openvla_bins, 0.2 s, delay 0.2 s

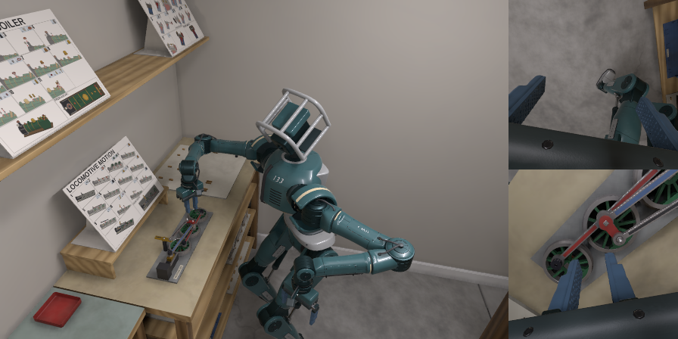R -273 168 1570, -3 84 54, -69 37 -62, 29. L 152 485 1245, -2 84 54, -72 -39 57, 110. Base. Camera 1107, 2 -84 -54

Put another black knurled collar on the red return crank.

139 104 165 129 107 115 68 128 128 128 128 128 128 255 128 128 128
